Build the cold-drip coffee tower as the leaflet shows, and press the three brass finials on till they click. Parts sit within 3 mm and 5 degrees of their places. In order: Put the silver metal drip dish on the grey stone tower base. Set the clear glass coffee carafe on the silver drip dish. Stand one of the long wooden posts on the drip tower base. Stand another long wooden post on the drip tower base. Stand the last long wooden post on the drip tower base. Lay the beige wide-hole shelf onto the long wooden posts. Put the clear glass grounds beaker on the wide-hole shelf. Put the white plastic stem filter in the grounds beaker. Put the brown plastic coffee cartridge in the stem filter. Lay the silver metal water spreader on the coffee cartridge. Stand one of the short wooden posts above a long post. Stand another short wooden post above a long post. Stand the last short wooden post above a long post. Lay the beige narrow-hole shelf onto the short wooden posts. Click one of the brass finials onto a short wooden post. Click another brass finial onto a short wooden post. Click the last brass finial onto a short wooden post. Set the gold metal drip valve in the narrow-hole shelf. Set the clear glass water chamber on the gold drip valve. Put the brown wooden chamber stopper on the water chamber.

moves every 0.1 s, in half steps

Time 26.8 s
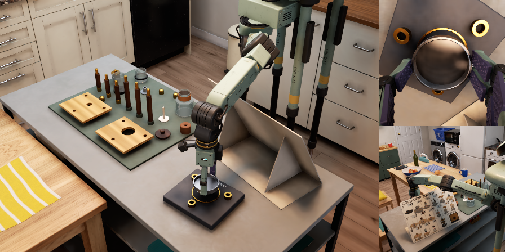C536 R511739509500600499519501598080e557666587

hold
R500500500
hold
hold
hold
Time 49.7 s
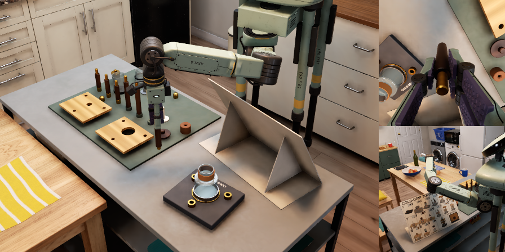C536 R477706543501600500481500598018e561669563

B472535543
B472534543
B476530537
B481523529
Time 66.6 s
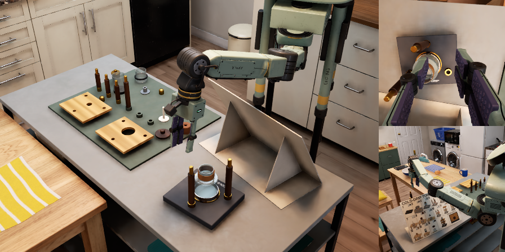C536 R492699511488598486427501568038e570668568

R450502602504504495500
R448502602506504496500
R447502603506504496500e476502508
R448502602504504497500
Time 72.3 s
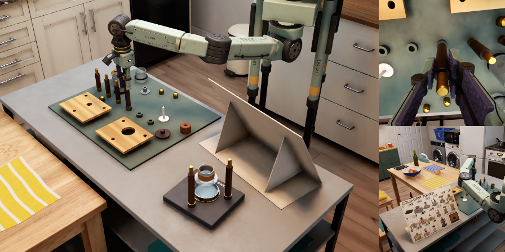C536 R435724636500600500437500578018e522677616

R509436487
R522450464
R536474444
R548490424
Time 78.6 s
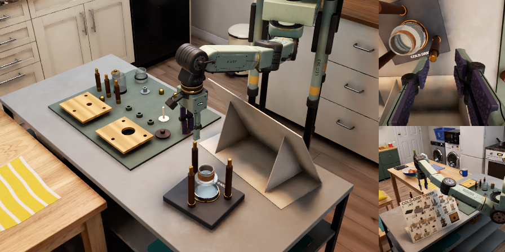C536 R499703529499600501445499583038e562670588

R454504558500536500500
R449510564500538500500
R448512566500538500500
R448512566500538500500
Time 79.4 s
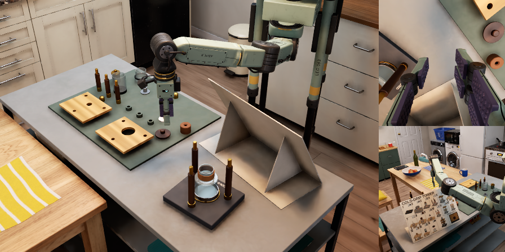C536 R478708556500600500497500600038e560671588

R448514566500540500500
R447514568500540500500
R448512566502540501500
R447512568502540501500
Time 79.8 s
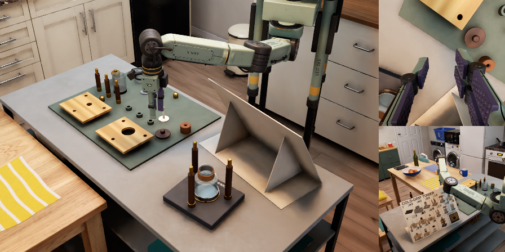C536 R467711570500600500526500596038e553672591

R448512566500540500500
R449514564500538500500
R448514566500540500500
R449514564500540500500
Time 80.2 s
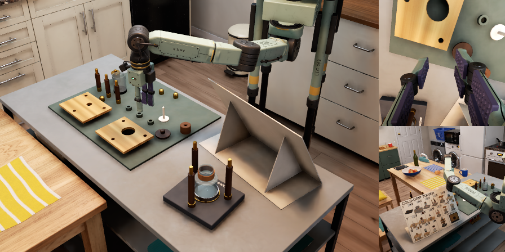C536 R457713583500600500552500585038e544674595

R452512561500538500500
R454512558500534500500
R465510545500526500500
R473506532499520502500
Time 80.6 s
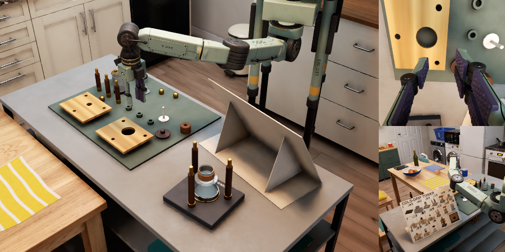C536 R448716594501600500570500571038e536675601

R488502516
hold
R500500500
hold
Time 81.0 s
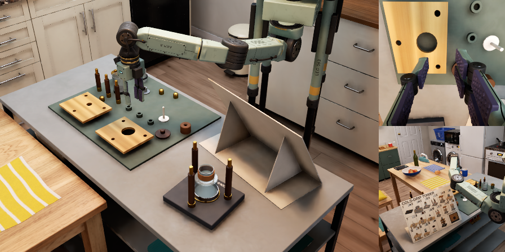C536 R447716595500600499572501570038e535675602

hold
Re501488503
Re505468507
Re505458512
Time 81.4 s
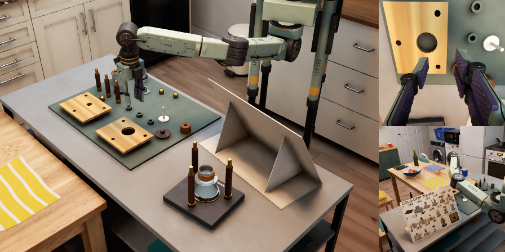C536 R447716595500600499572500570038e536673602

Re506456514
Re503458517
R500500500e502458519
Re500460522
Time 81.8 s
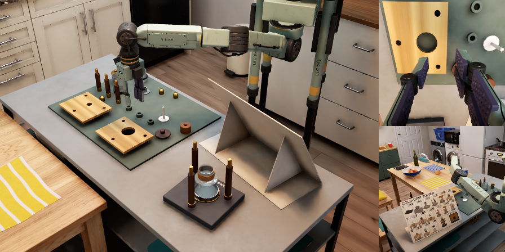C536 R447716595500600499572500570038e537664606

Re498460526
Re498468521
hold
hold
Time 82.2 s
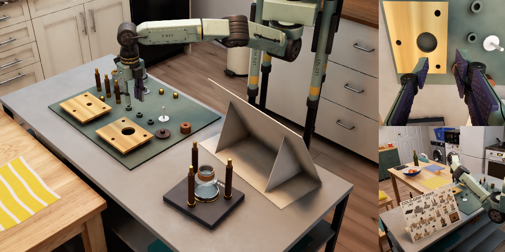C536 R447716595500600500572501570038e537658610

R500500500
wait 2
R500518500
R500538500501500498500e499524484
R500560500e501544471
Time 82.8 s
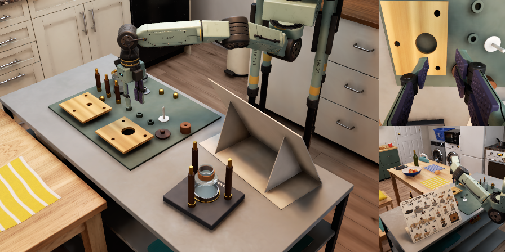C536 R447719596500600500572500570038e537660609

R500572500e504554464
R500576500e504552469
R500574500
R500570500
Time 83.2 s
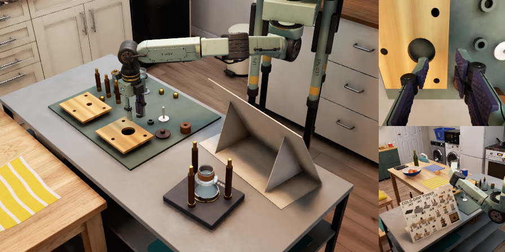C536 R447734595501600500572500570038e537670602

R500564500
R500544500
R500530500
R500516500
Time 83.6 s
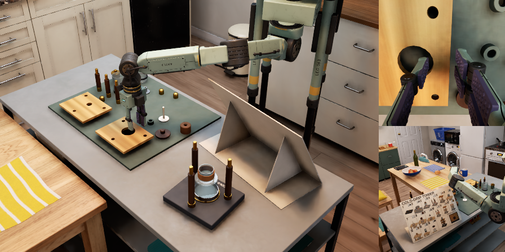C536 R447744596501600500572500570038e537674601

R500512500500500500496
R500508500
R500506500500500500479
hold
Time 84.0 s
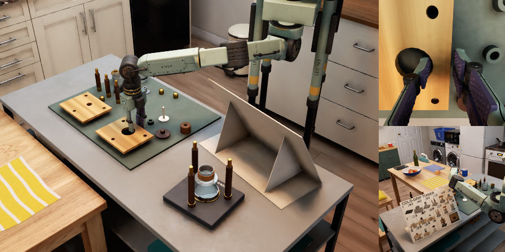C536 R447746596501600500572500570031e537675601

R500502500
hold
hold
R503486495500500500490
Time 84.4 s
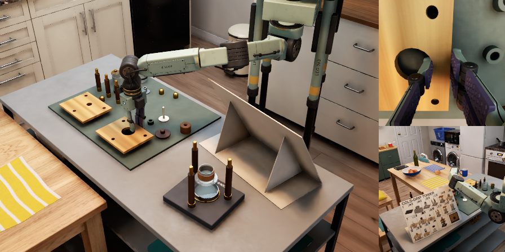C536 R447746596501600500572500570024e537675601

R511470487
R526448470
R543438454499498502500
R554432440
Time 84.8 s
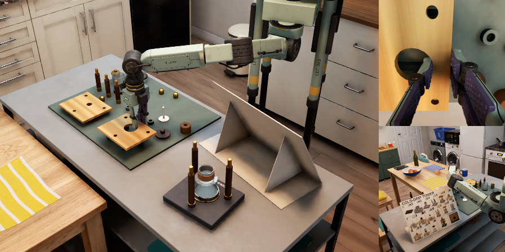C536 R452738590500600500571500570024e542671598

R562434432500498500500e557480470
R563436431e553488473
R560440431501498498500e548488479
R560438431e547492481
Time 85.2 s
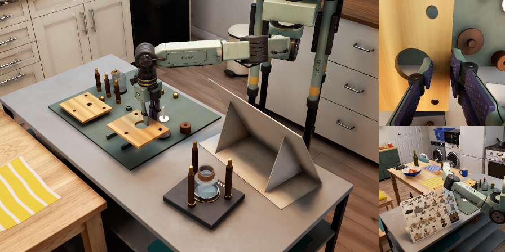C536 R465725576500600500571500571024e553667593

R560436431500498500500e544490483
R563438431500496500500
R563434431
R562436432
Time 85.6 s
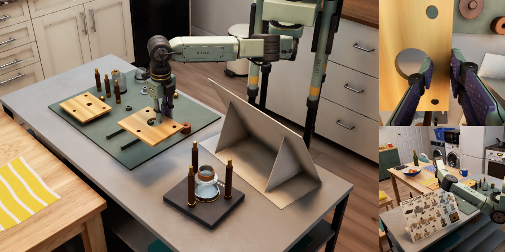C536 R477712562500600501569500572024e562664590

R560440431498498499500
R565454427
R569466422
R573486420500498500500
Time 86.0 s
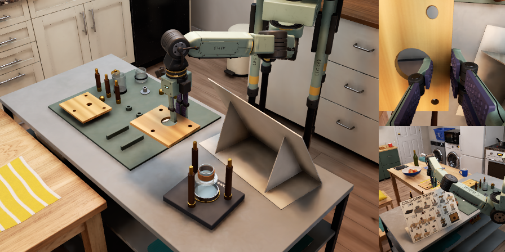C536 R490702547500600500569500573024e567661589

R572498417500496500500
R574508416498496499500
R573510418
R572510422498498499500
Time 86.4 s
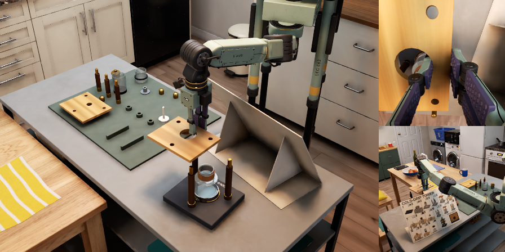C536 R505703530500600501567499574024e571664587

R566510425
R550508444498498499500
R534506463498498499500
R516500481
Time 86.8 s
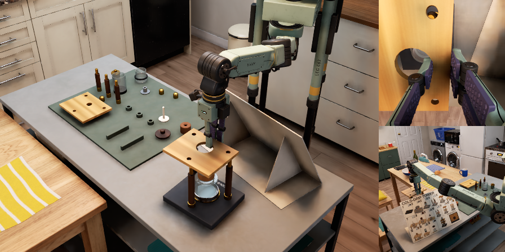C536 R516704518501600501566499575024e569667586

hold
R498500499
hold
R500500500
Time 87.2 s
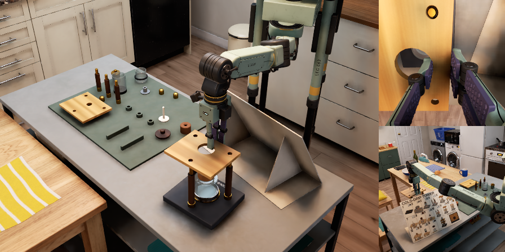C536 R517705517501600500566499575024e569668586

R500506500500496500500
R499514502500494500500
R499520502
R500520500
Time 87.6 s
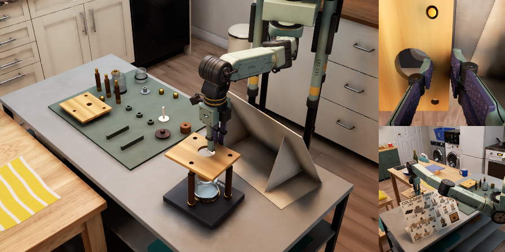C536 R517707517501600500564499577024e571668585

R501524498
R500530500
R498530499
R498522499
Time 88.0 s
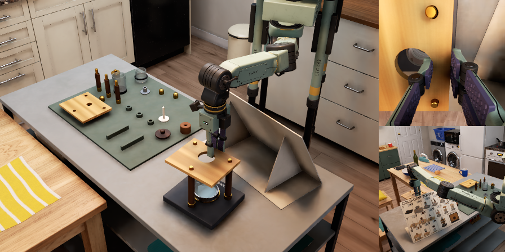C536 R517713517501600500564499577024e574670584

R500512500
hold
hold
hold
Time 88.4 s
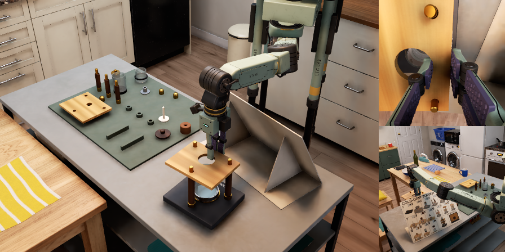C536 R517714517501600500564499577024e575671583

hold
hold
R500500500500500500512
hold
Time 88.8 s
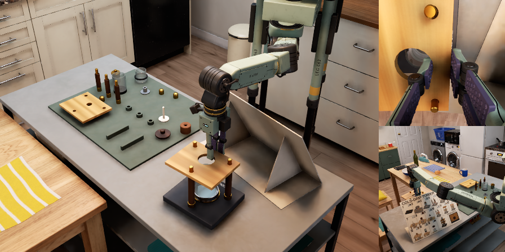C536 R517714517501600500564499577027e575671583

hold
hold
hold
hold
R499482502
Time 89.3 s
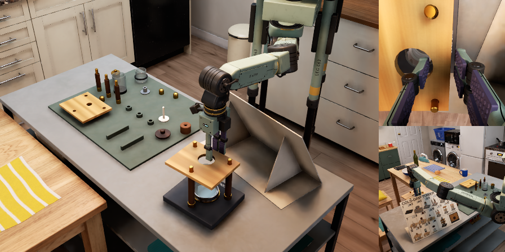C536 R517714517501600500564499577036e575671583

R496464507500500500530
R488446530
R477444551
R463454575500502500500
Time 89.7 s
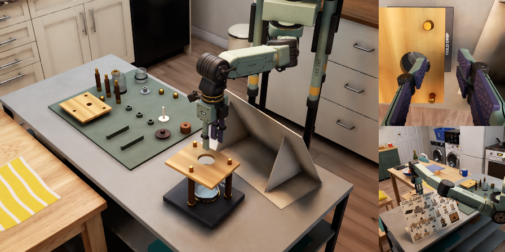C536 R514705522501600500564500577048e575666585

R451472592
R444488602502504501500e519466511
R440498604e508474511
R441506603502502501500e499486506
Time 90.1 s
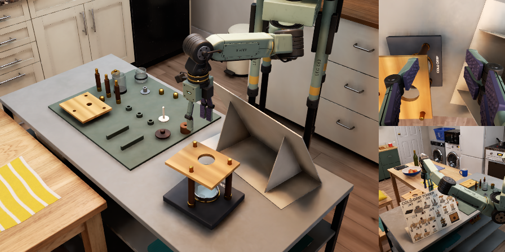C536 R504702542501600500566500576066e579659588

R440508604502504501500e492504498
R444506606e486504497
R448504606e484502501
R455506610500502500500e484512497
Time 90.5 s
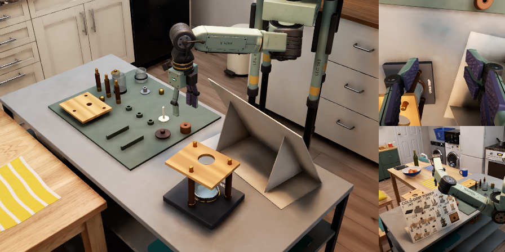C536 R492703564501600500567500574066e577659588

R463506616502504501500e488512497
R477506616502504501500
R491504614502504501500
R506504621e503510495
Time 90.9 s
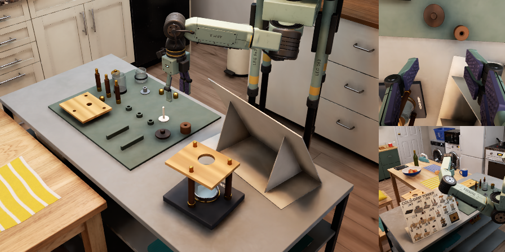C536 R487704588500600500569500573066e576659588

R521504617501504498500e509514491
R534506608
R543504599503502499500
R540504577
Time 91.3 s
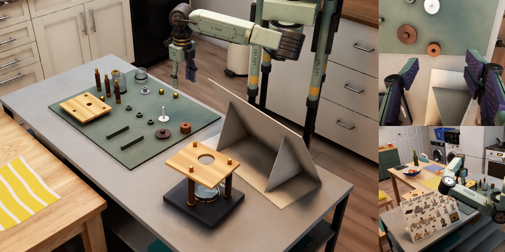C536 R493705610500600499570500571066e579660587

R530502548503502499500e512510495
R515502523e502516492
hold
hold
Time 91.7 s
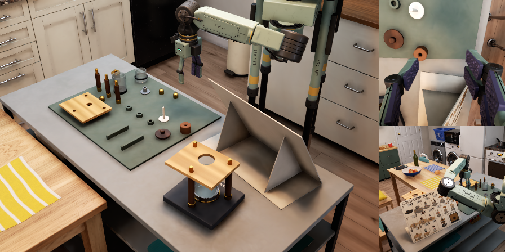C536 R497705617500600500571500571066e580661586

hold
R500500500500500500500 B501500499
B505498492
B513494478
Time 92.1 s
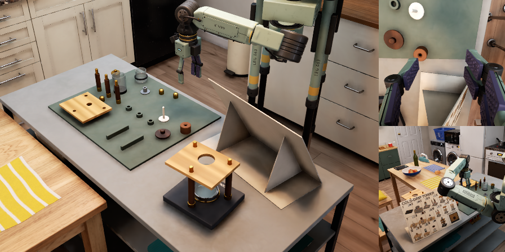C536 R497705617500600500571500570066e579661586

B522489462
B530485448
B536481437
B539478430
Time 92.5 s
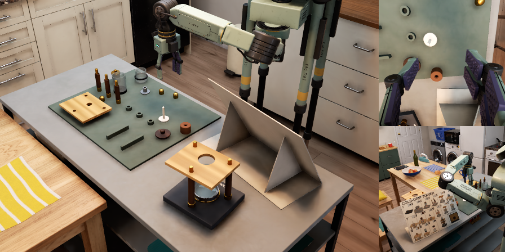C536 R474705626500600500580500560066e552661584

B540478429
B539479430
R500500500 B536481436
B530484447
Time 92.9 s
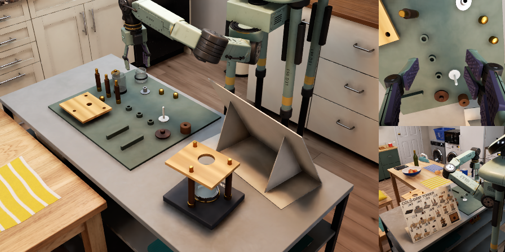C536 R443706644501600500590499543066e512661588

B524487458
B515492473
hold
hold
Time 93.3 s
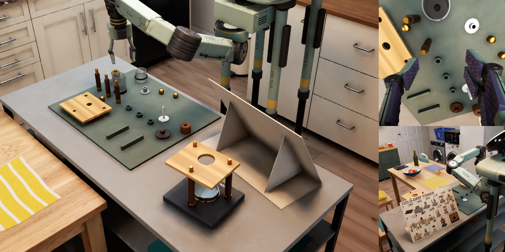C536 R431706654501600500594499535066e494661592

hold
hold
hold
hold
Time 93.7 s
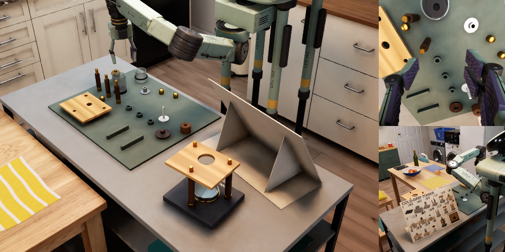C536 R432705654500600500594500535066e495661592

R501500503
R504500515
R507504532
R514520554500502500500
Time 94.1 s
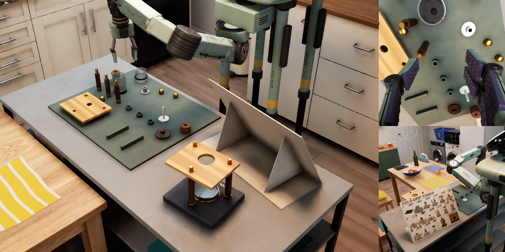C536 R433706658500600500594500535066e494661593

R519540571e461520516
R520554581500502500500e447540518
R520562586e445534526
R520562586502502501500e450520534
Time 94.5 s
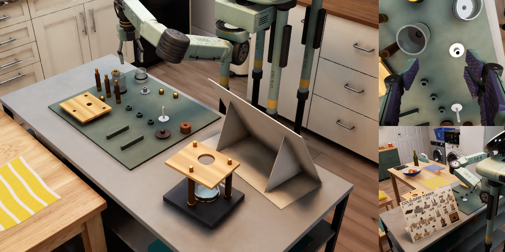C536 R437717675501600499594500534066e484666597

R521562588e452514539
R520560583502502501500
R519558576
R514542558
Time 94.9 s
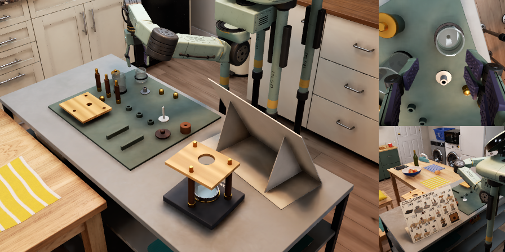C536 R441729691500600500594500533066e475668606

R511528541
R504514520
hold
R500500500500502500500
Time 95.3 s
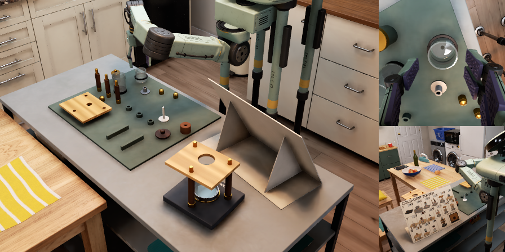C536 R442732695500600500595500533066e471669610

hold
hold
R499512502
R501526503
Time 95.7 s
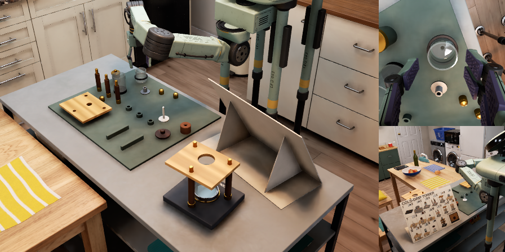C536 R442734695500600500595500532066e471669610

R501542503
R501548503
R500540500
R500526500502500501494
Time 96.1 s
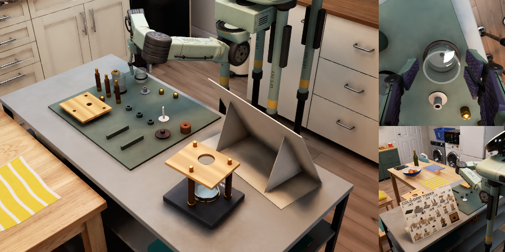C536 R442742696500600500595500532066e470673610

R500512500
R500506500500500500477
R500504500
hold
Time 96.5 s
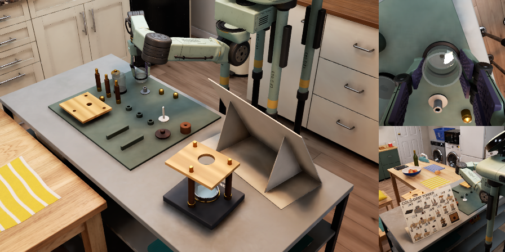C536 R442743696500600500595500532049e469674610

hold
R501484494500500500490
R503462484500500500490
R509432460
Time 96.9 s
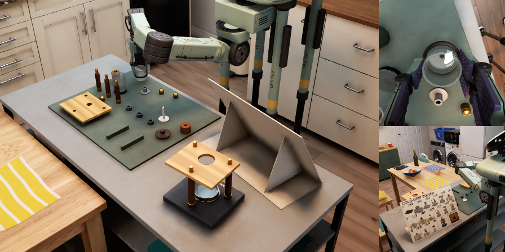C536 R443738693500600500595500532048e471672608

R513414437
R518402418
R520402409
R522404409
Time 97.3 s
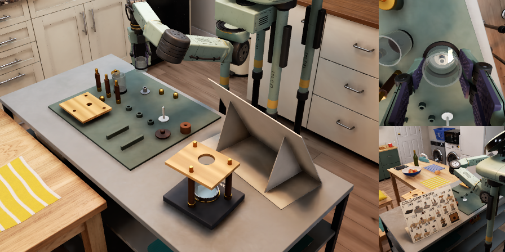C536 R446719677499600501595500532048e485666597

R522406409
R524406409e570490456
R527410409
R529424405
